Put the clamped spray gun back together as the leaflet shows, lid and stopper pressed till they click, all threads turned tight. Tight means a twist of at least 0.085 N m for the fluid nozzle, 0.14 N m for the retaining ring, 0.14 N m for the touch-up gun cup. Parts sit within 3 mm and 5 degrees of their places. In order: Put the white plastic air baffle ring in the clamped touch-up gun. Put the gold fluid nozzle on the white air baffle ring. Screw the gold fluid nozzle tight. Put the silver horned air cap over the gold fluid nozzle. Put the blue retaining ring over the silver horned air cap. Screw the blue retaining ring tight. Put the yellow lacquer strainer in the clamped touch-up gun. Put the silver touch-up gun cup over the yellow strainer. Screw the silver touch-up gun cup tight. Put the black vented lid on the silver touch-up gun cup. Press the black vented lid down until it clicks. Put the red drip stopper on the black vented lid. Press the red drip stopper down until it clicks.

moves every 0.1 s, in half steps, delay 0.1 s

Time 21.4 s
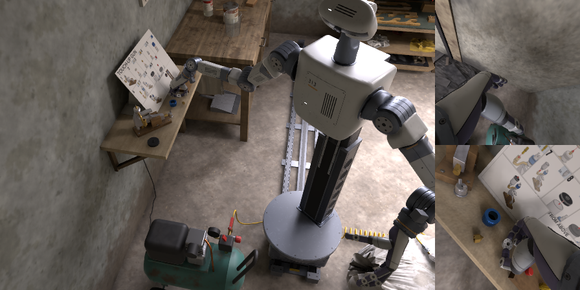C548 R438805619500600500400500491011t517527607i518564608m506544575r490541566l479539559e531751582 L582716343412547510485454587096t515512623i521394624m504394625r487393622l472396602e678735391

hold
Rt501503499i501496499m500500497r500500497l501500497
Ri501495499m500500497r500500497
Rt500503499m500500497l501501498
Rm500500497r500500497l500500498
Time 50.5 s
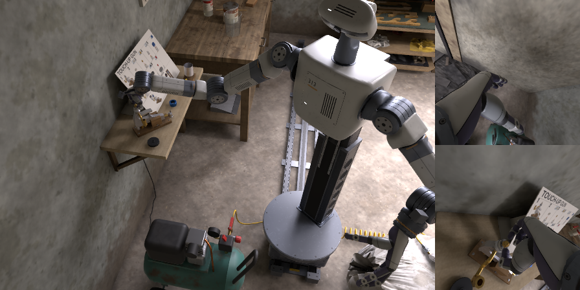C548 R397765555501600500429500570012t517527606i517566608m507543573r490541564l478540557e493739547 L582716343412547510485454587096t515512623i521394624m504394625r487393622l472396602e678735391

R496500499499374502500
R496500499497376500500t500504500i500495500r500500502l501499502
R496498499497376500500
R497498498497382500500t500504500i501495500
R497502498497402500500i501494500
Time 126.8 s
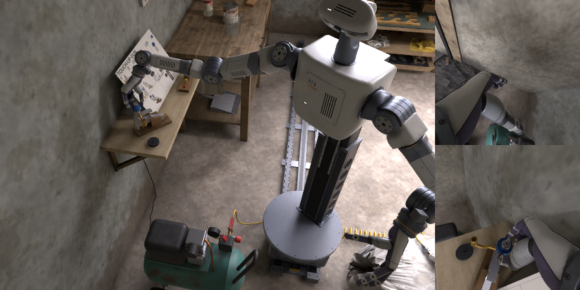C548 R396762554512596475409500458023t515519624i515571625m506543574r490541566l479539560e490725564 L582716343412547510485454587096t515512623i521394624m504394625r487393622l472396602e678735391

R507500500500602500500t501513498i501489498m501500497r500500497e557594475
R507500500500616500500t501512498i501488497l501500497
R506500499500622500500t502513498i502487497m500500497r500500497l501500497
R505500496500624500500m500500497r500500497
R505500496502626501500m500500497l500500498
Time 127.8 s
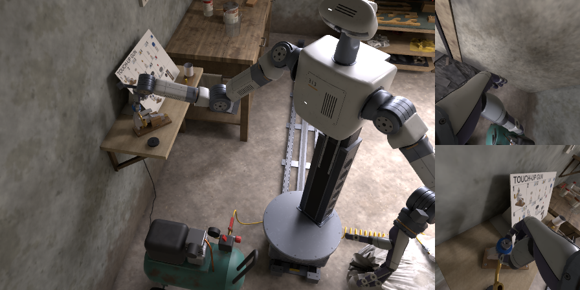C548 R397763554472596495485501599020t514521624i516569625m506543567r490541559l479540554e494741537 L583716343412547510485454587096t515512623i521394624m504394625r487393622l472396602e678735391

R498498496502556497500t501500500i500501500m500500502r500500501l500499501
R498500499501532498500t501497500i500502500
R498500499501522498500t501495500i500504500
R500500500500520500500r500500501
R501498498500520500500i500503500
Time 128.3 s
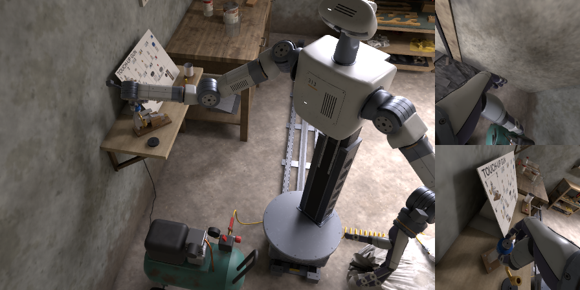C548 R397763554474596509533500594024t514518624i516572625m506543567r490541559l479539554e484725528 L582716343412547510485454587096t515512623i521394624m504394625r487393622l472396602e678735391

R501498498500516500500t501499500i500502500m500500503r500500502l500500503
Rt501500500i500502500m500500505r500498503
R499500502500488500500m500500505r500498503l500500503
R499502502500464500500m500500504r500499503l500500503
R500502503498436499500t500501500i499501500
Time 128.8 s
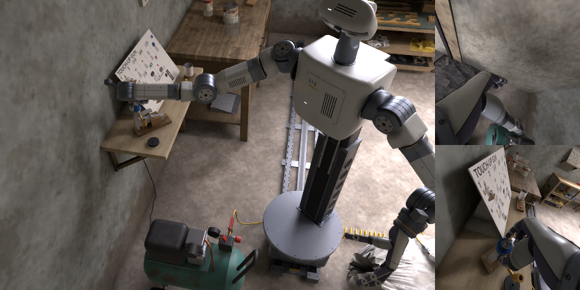C548 R397762554475596511540500591029t515516624i516576625m506543572r491539562l478539557e482721527 L582716343412547510485454587096t515512623i521394624m504394625r487393622l472396602e678735391

R501500506498412499500
R501500508500398500500m500500501r500501501l501500501
R500500507500386500500r500501501e565580584
R498500506500378500500
R495498507500374500500r499500501
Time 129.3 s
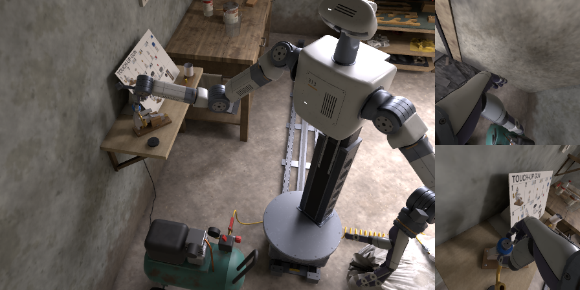C548 R397763554474596492471500596028t515517624i515577625m506543574r491540565l479539559e496744539 L582716343412547510485454587096t515512623i521394624m504394625r487393622l472396602e678735391

R494498505499376502500
R492498504499374502500
R492498501497374500500t500505500i500495500
R492498501497376500500
R491498499497384500500i500495500
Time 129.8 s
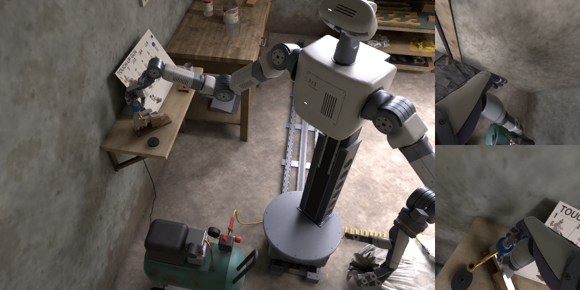C548 R397763554495597475402501522027t515518624i515576625m506543574r490540566l479539560e501743560 L583716343412547510486454587096t515512623i521394624m504394625r487393622l472396602e678735391

R493498500497404500500t500504500i500495500
R496498499497430500500t500499500i500495500
R498498499497460500500t499500500i500499500
Rt499506499i501496499m500500499
Rt500512498i502491498m500500497r500501498l500500498
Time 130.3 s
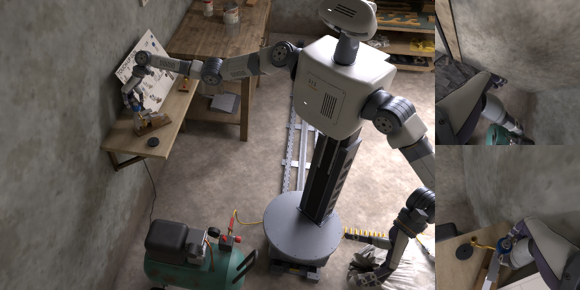C548 R396763554513596476412500453023t516519625i515571626m506543574r490540566l479539560e489723562 L582716343412547510485454587096t515512623i521394624m504394625r487393622l472396602e678735391

Rt501513498i502490498r500500497l501500497
Ri501489498m500500497
Rt501512498m500500497r500500497l501501497
Ri501488498m500500497r500500497
R502500501500514500500i501488497m500500497l500500498
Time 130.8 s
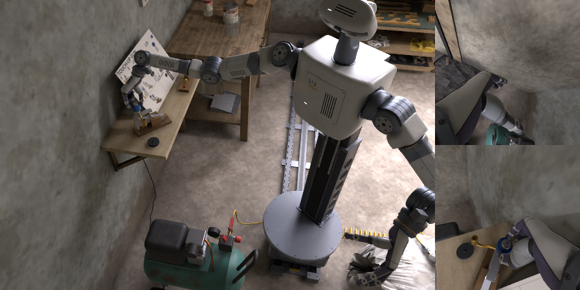C548 R396763554513596476412500452021t515521624i515570625m507543570r490540562l479539557e488723562 L582716343412547510485454587096t515512623i521394624m504394625r487393622l472396602e678735391

R502500504500538500500m500500497r500501497l500500498
R504500501500568500500e552588503
R506500502500592500500t501509498i501492498m500500497r500501497l500501498e558598478
R507500500500610500500t501507499i501494499m500501498r500501498
R507500500501620498500t501508499i501493499
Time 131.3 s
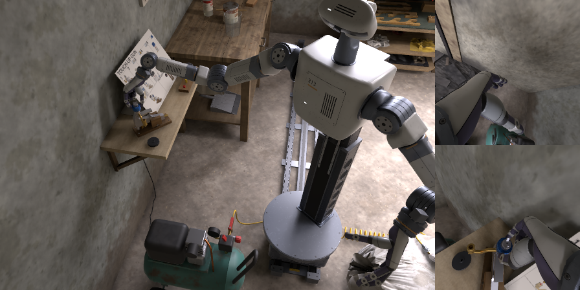C548 R396763554503596473401500488021t515521624i515570625m507543566r490541558l479540553e497737562 L582716343412547510485454587096t515512623i521394624m504394625r487393622l472396602e678735391

R507500497503624500500t501509498i501490498m500501499r500501499l500501499
R505500496502626501500t501510498i501489498m500501499r500501499
R503500495502628501500t501512497i501488497l500501499
R503500495500626500500t501513497i501487497m500500499r500501499
R502500494500624500500t502514497m500500499
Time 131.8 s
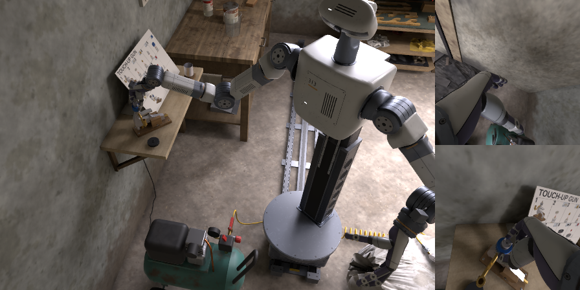C548 R397763554478596483438500578022t515521624i515570625m507545564r490542557l478541552e501748546 L582716343412547510485454587096t515512623i521394624m504394625r487393622l472396602e678735391

R500500493501612498500
R499498494501604498500t502512498i502491498e431402421
R498498496501588498500t501504499i501496499
R498500496501572498500t500499500i500501500
R498498499501546498500t501497500i500503500
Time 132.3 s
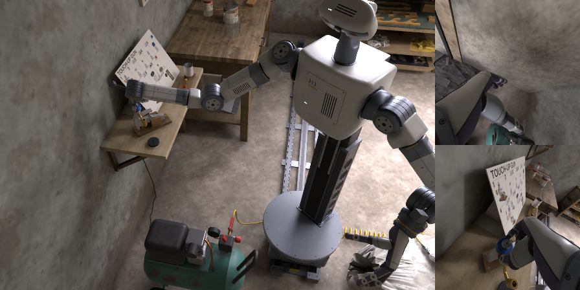C548 R397763554473596507524500597022t514521624i515570625m507545563r490543556l478542551e487730527 L582716343412547510485454587096t515512623i521394624m504394625r487393622l472396602e678735391

R500498500498518499500t501495500i500504500
R502500501498484499500
R502502501498454499500t500499500i500504500m500499503r500499502l500500501
R502502504500426500500m500499507r500497503l500500503
R501500506500408500500m500498508r500498506l501498505
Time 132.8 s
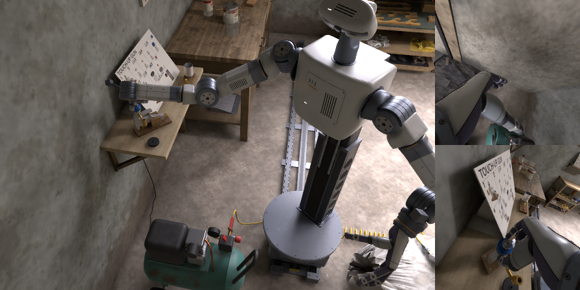C548 R397763554474596509531500595029t515516624i515575625m507545563r490542556l478542552e485726526 L582716343412547510485454587096t515512623i521394624m504394625r487393622l472396602e678735391

R500500507500394500500m500499507r500499504l500499503
R498500506500384500500m500500505r500500503l501498504
R497498508500378500500r500500502
R495498507500376500500r500500502l501499503
R492498504499374502500r500500502
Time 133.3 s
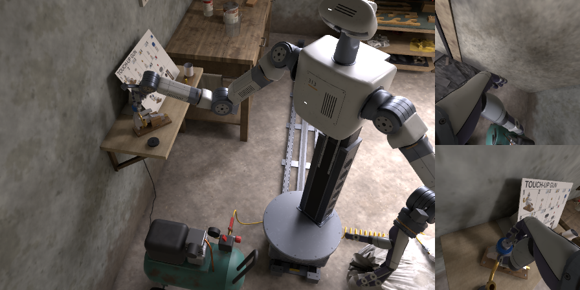C548 R397763554478596486447500585028t515517624i515577625m507543573r490540562l479539557e499747539 L583716343412547510485454587096t515512623i521394624m504394625r487393622l472396602e678735391

R490498503497372500500r500500502
R492498501497374500500t500505500i500495500r500500502l500500501
R492496501497378500500
R493498500497388500500
R494496498497410500500t500500501i500496500
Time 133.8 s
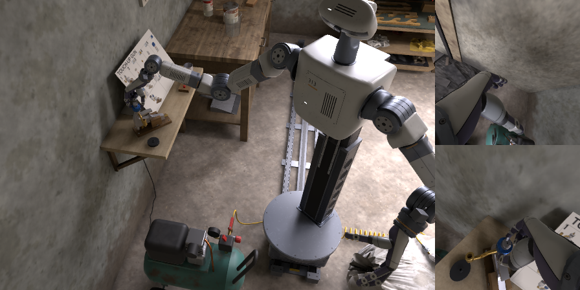C548 R396763554502596474400501497024t515520624i515573625m507543574r490540565l479539559e497740558 L582716343412547510486454587096t515512623i521394624m504394625r487393622l472396602e678735391

R497498498497438500500t500499500i500496500
R500498500500468500500i500495500
R502500501500490500500t500504499i501498500
R502500501t500509499i501493499m500500499r500500499l500500499
Rt501514498i502488497m500500497r500500497l501500497
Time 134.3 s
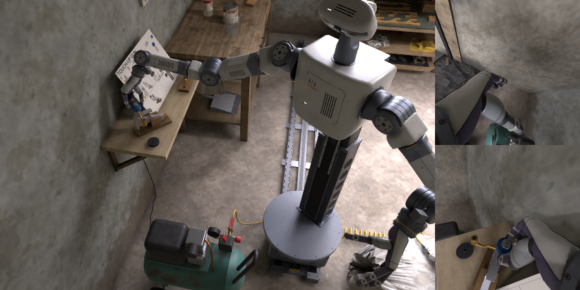C548 R396763554513596477412500452023t515519624i515571626m507543574r490540566l479539560e488723560 L582716343412547510485454587096t515512623i521394624m504394625r487393622l472396602e678735391

Ri502486497
Rt501513497i502485496m500500497r500500497
Rt501515497i502484496m500500497r500500497l501500497
R501500498500512500500t501517496i502482495m500500497
R503500500500526500500m500500497r500500497
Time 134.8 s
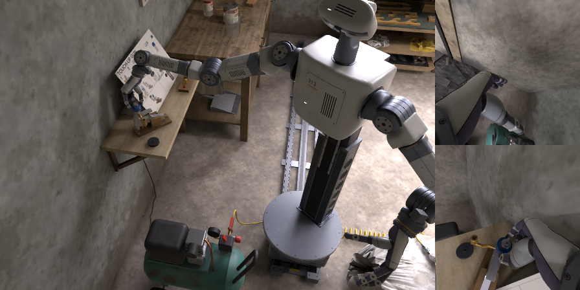C548 R396763554513596476412500453020t515522624i515570625m507544569r491540561l479539556e488723560 L582716343412547510485454587096t515512623i521394624m504394625r487393622l472396602e678735391

R503500500500546500500t502518496m500500497r500500497l500500498
R504500501500560500500m500500497l500500498
R504500501500570500500e545574485
R504500501500572500500m500500497r499501498l500501498
R503500500500572500500
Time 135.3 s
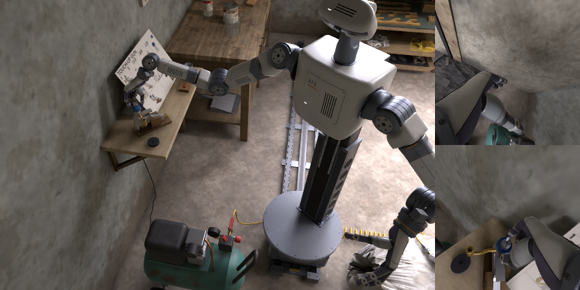C548 R396763554502596473400500495020t515522624i515570625m507544565r491540558l479539553e496738560 L582716343412547510485454587096t515512623i521394624m504394625r487393622l472396602e678735391

R504500498500572500500
R504500498500572500500m500501499r500502499l500501499
R504500498500572500500
R502500497500572500500
R502500497500574500500
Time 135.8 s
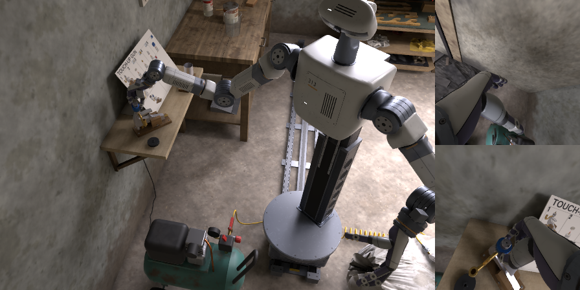C548 R397763554486596476415500552020t515522624i515570625m507544563r490542556l478541551e502747552 L582716343412547510485454587096t515512623i521394624m504394625r487393622l472396602e678735391

R502500497500572500500
R502500497501572498500
R501500496501572498500
R501500496501572498500
R500500497500572500500
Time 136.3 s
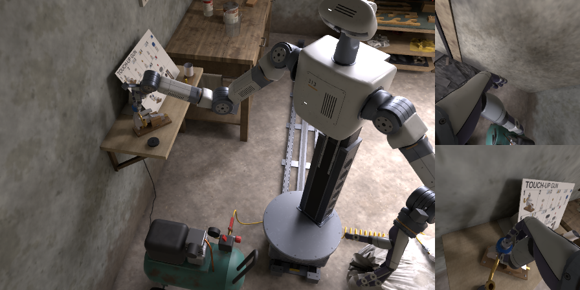C548 R397763554475596488459500591020t514522624i515570625m507545563r490542556l478541551e499747539 L582716343412547510485454587096t515512623i521394624m504394625r487393622l472396602e678735391

R500500497501572498500
R498500496501574498500
R498500496501574498500t504518496r499501500l500501500
R500500497500568500500
R498500499500562500500
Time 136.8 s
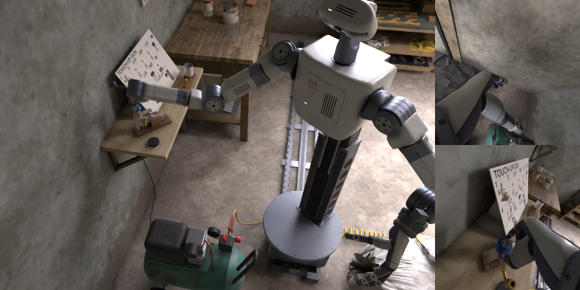C548 R397763554473596505519500598020t514522624i515570625m507545563r490542556l478542551e489734527 L583716343412547510485454587096t515512623i521394624m504394625r487393622l472396602e678735391

R496500499500552500500
R496500499501540498500
R499500502500526500500e458368517
R502500501498514499500e477400518
R503500502t507518496i502483496
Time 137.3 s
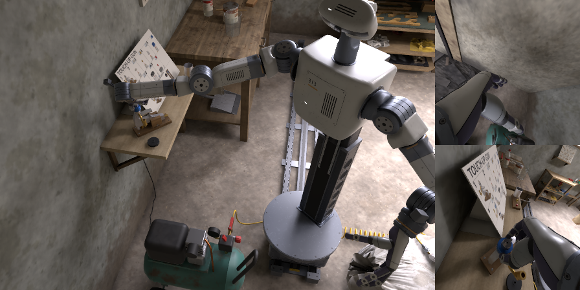C548 R397763553476596515551499586020t513522624i515570625m507545563r489543556l478542551e478708526 L583716343412547510485454587096t515512623i521394624m504394625r487393622l472396602e678735391

hold
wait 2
Rt504512498i501488498
R502500501t501503500i500497500
Rt500499500i500502500
Rt500497500i500504500
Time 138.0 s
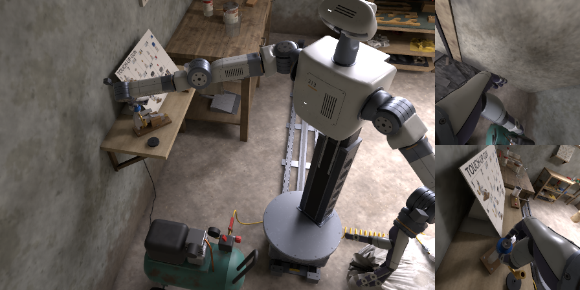C548 R397763553477596514552500585022t513521625i515570626m507545563r489543556l478542551e477702528 L582716343412547510485454587096t515512623i521394624m504394625r487393622l472396602e678735391

Rt501495500i500507500m500500501r500500501l500500501
Ri500506500m500499506r500499502l501498503
Rt501497500i500503500m500498507r500498506l501497504
Rt501500500m500498507r500499504l500499504
R498500499500498500500m500500506l500499502e504516498
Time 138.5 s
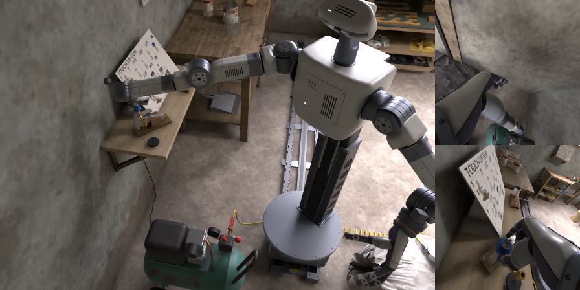C548 R397763554477596514552500585029t514516625i515577626m507543569r490541560l478540554e477701528 L582716343412547510485454587096t515512623i521394624m504394625r487393622l472396602e678735391

R497500500500494500500r501498503l500500502e515562489
R500502500500486500500r501498504
R504504501500482500500m499501501l501501503
R503500500500482500500r500500502l501500502
R502498501500484500500m500500501r499501502l501499502
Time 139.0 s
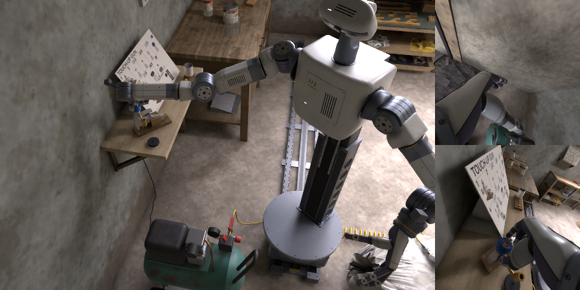C548 R397763553476596512544500590029t514517625i515577626m506544573r491539565l478540558e481717526 L582716343412547510485454587096t515512623i521394624m504394625r487393622l472396602e678735391

R500500503500480500500l500499501
R500502503500458500500e537574500
R499500504500436500500
R501500506500420500500
R500498507500408503500
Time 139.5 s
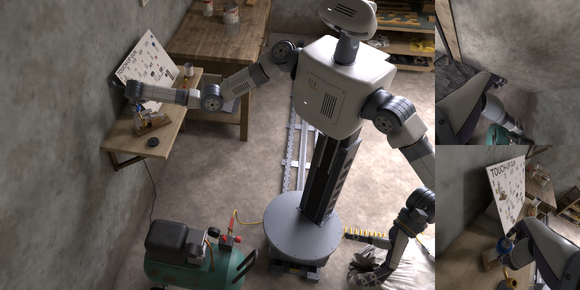C548 R397763554473596503512500599029t515517625i515577626m507543574r490540566l478539559e488732526 L582716343412547510485454587096t515512623i521394624m504394625r487393622l472396602e678735391

R498500506499396502500t500505500i500493500
R498500506500392500500
R497498505500398500500t500505500i500493500e534532573
R495498504500418503500t500505500i500492500
R496496502499442502500t501502499i501495499
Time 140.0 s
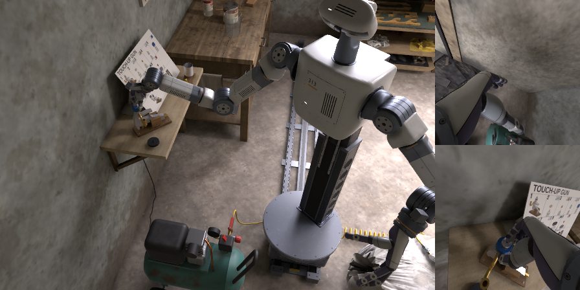C548 R397763554480596482434500575022t515521625i515572626m507543574r490540566l478539559e500748539 L582716343412547510485454587096t515512623i521394624m504394625r487393622l472396602e678735391

R497498500499470502500t501509498i502489497m500500498r500500498l501500499
Rt501516496i503484495m500500497r500500497l501500497
Rt501518496i503482495
R500498497500500500500t500518496i502482495m500500497r500500497
Rm500500497r500500497l501501498
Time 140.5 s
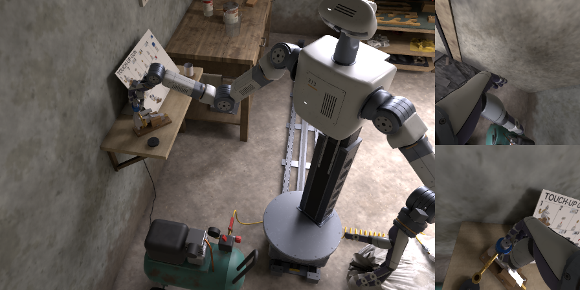C548 R397763555483596478421500562020t515522624i515569625m507543571r490540564l479539557e502749545 L582716343412547510485454587096t515512623i521394624m504394625r487393622l472396602e678735391

Rm500500497l501501498
Rm500500497r500500497l500501498
R501498498500510500500
R502498497500522500500m500500497r500501497l500500498
R502500497500540500500t501516497i503484496m500500497r500501497l500501498
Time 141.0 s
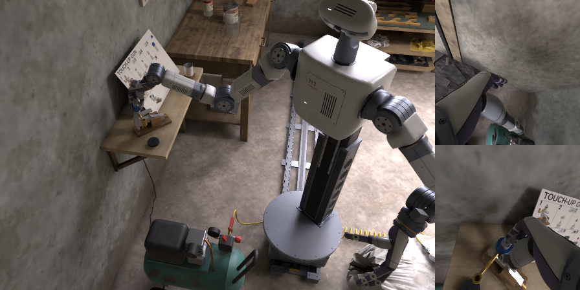C548 R397763554482596479424500565020t514522624i514569625m507544567r490540560l479540554e501749545 L582716343412547510485454587096t515512623i521394624m504394625r487393622l472396602e678735391

R502500497500554500500t502517496i503482495m500500497
R503500495500564500500t504517496m500501498r500501498l500501498
R503500495501568498500t506517496m500501498
R502500497501568498500t508517497r500501499
R501500496501566498500
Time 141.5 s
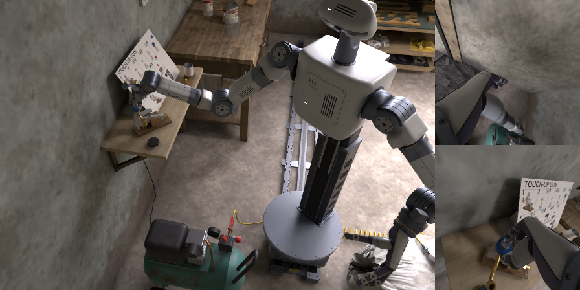C548 R397763554475596489461501592019t509523623i515569625m507544563r490541557l478541551e499747535 L582716343412547510485454587096t515512623i521394624m504394625r487393622l472396602e678735391

R501500496502552501500
R500500500500496500500t511517496r500502499
hold
Rt513516497
hold
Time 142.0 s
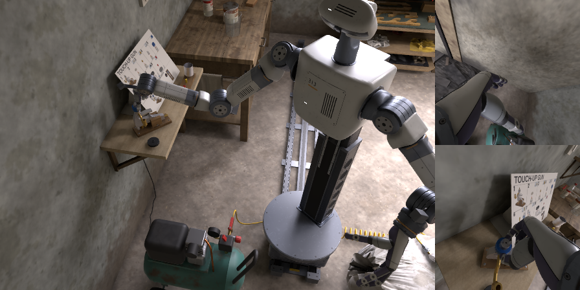C548 R398763554474596492474501597019t511522624i515569625m507545563r490543556l478541551e496744531 L583716343412547510485454587096t515512623i521394624m504394625r487393622l472396602e678735391

hold
R498500499500500500500
hold
hold
hold
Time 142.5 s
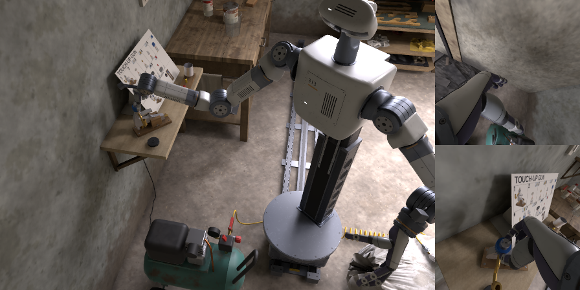C548 R398763554474596492473501596020t512522624i515569625m507545563r490543556l478541551e496744532 L583716343412547510485454587096t515512623i521394624m504394625r487393622l472396602e678735391

Ri502484496
Rt505508499i501492499
Rt500499500i500501500
Rt500497500i500502500
R497500500t501496500i500504500
Rt502494500i500506500m500499503r500498502l500499501
Rt503496500m500499507r500499504l500499503
R500500500t502499500m500498507r500498507l501497504
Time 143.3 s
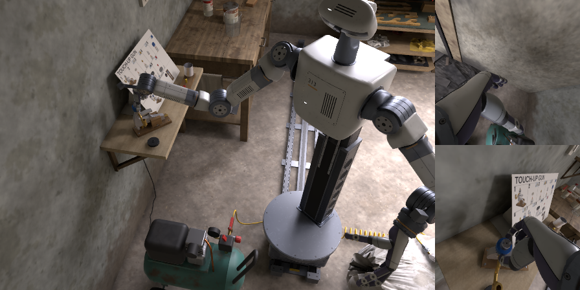C548 R397763554474596492474501596028t513517624i516575626m507544564r490542557l478541551e496744531 L582716343412547510485454587096t515512623i521394624m504394625r487393622l472396602e678735391

Rm500500506l501499506
Rm499500505l500500504
Rr500500502l500500503
Rr500500502l500500502
hold
Rm500501501r500500502l500500502
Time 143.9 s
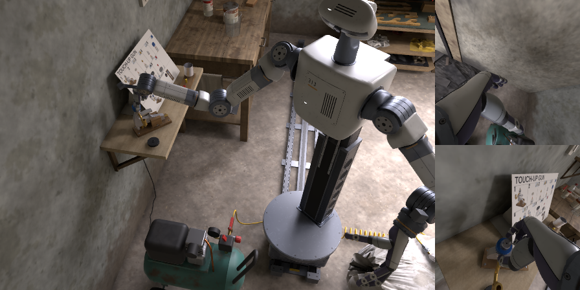C548 R397763554474596492474501596028t514517624i515577626m506543573r490541564l478539558e496744531 L582716343412547510485454587096t515512623i521394624m504394625r487393622l472396602e678735391

R500496500
R498484499502500501500r500499501
R497474498t501505501i500495500
R498478499
Rt501505500
Rt501505499i500495499m500500499l501500499
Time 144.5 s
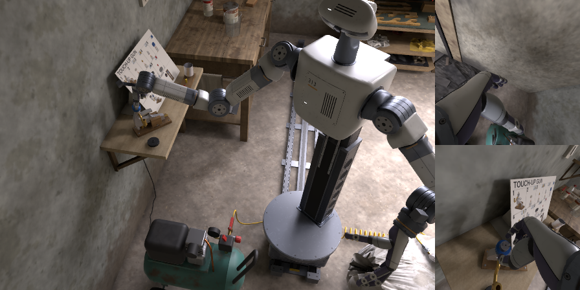C548 R397759554473596493474500596024t515520625i516574626m506544574r490540566l478539560e495743531 L582716343412547510485454587096t515512623i521394624m504394625r487393622l472396602e678735391

Rt500501500i499499500m500499500l501500500
hold
Rt500503500i500496500m500500501
Rt500505500i500494500
Rt500505500i500494500
Rt500504500i500495500
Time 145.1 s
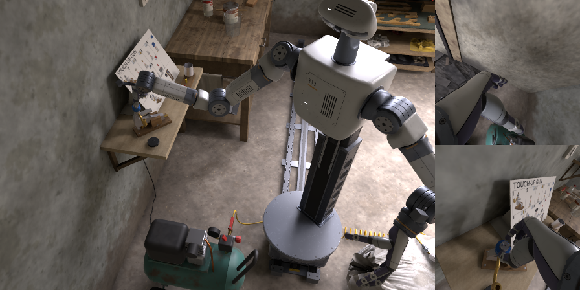C548 R397759554473596493474500596016t515525624i515568626m506543574r490540566l479539560e495743531 L582716343412547510485454587096t515512623i521394624m504394625r487393622l472396602e678735391

Rt500504500i500494500
Rt499505500i500494500
Rt499500500i500494500
Rt500504499i501496499m500500499l500500499
Rt501508497i501492497m500500497r500501498l500500498
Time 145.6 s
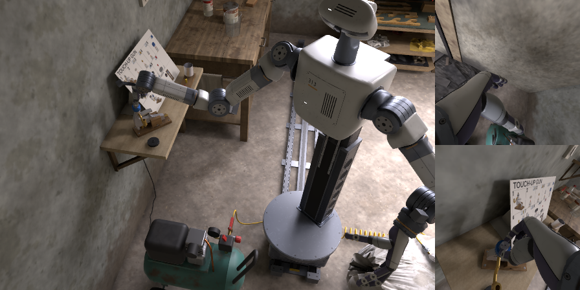C548 R397759554473596493474500596010t515529625i515563626m506543575r490540566l479539560e495743531 L582716343412547510485454587096t515512623i521394624m504394625r487393622l472396602e678735391

Rt501511497i501492497r500500497l500500497
Rt501512497i501490497m500500497
Rt501511498m500500497r500500497l501500497
Rt501510498m500500497r500500497
Rm500500497l501501498
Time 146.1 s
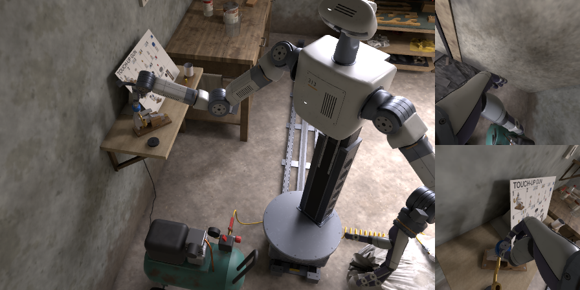C548 R397759554473596493474500596008t515529624i515562626m506544571r491540563l479539557e495743531 L582716343412547510485454587096t515512623i521394624m504394625r487393622l472396602e678735391

Rm500500497r499500497l500500498
hold
R500500500500498500500m500500497r500501497l500500498
R500500500500494500500
R499500502500490500500m500500497r500501498l500501498
R499500502500488500500
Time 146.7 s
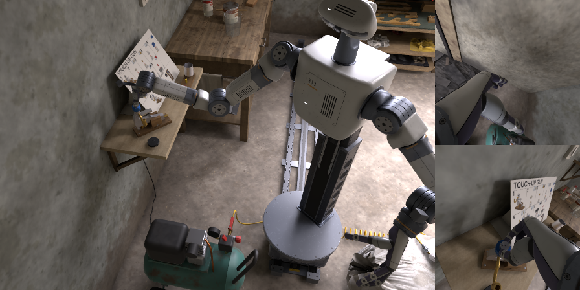C548 R397759554473596492472500596009t515529625i515561626m506544566r490541558l479540553e495743531 L582716343412547510485454587096t515512623i521394624m504394625r487393622l472396602e678735391

R500500500500490500500m500501497r499501499l500501499
hold
Rt501505499i501496499m500500499
Rt500499500i500501500m500499501r500499500
Rt500497500i500502500
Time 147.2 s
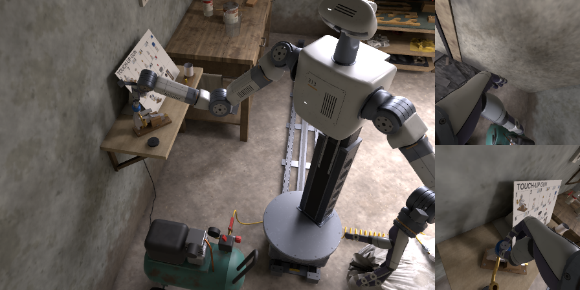C548 R397759554474596491466500594009t515529625i515562626m506545563r490541557l478541552e496744532 L582716343412547510485454587096t515512623i521394624m504394625r487393622l472396602e678735391

Rt500495500i500504500m500500502
Rt500491500i500510500m500499503r500500502l500499502
Rt500495500i500509500m500498504r500501505l500499504
Ri500505500m500499506r500500505l500499503
Rm500500506l501499505
